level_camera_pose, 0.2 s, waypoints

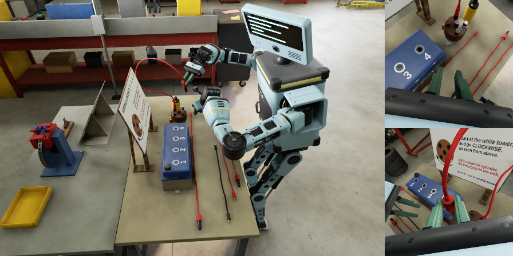R -51 703 1250, -55 59 -59, -73 0 69, 22. L 20 813 1118, -31 85 44, 83 1 56, 25. Base. Camera 1083, -1 64 77, 100 1 0
R487676563445559441427500569022 L505703530469585544583501556025 B500500500

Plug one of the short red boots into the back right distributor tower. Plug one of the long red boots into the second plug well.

R484677549445556439426500567001 L509706517477591535584500555025
